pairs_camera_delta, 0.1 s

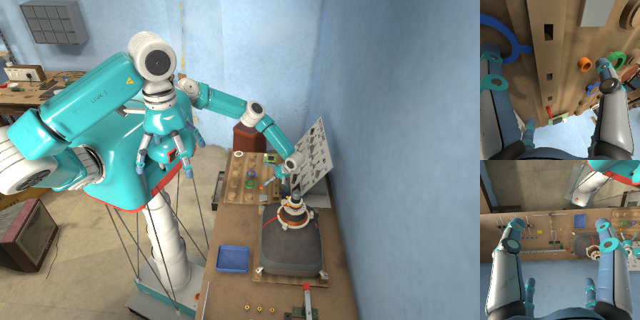R -146 -10 628, 2 77 64, 80 -39 46, 126, tips 0 -73 123, 72 0 123, 0 72 123, -72 0 123. L 180 95 1504, -33 42 84, -76 41 -50, 126, tips 0 73 123, 96 0 108, 0 -73 123, -93 0 111. Base. Camera 1806, -1 -77 -63

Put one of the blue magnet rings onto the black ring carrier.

R: position x=+0 y=+0 z=+0 | L: position x=-1 y=+4 z=+9 thumb thumb_x=+0 thumb_y=+0 thumb_z=+0 index index_x=+0 index_y=+0 index_z=+0 middle middle_x=+0 middle_y=+0 middle_z=+0 ring ring_x=-3 ring_y=+0 ring_z=-3
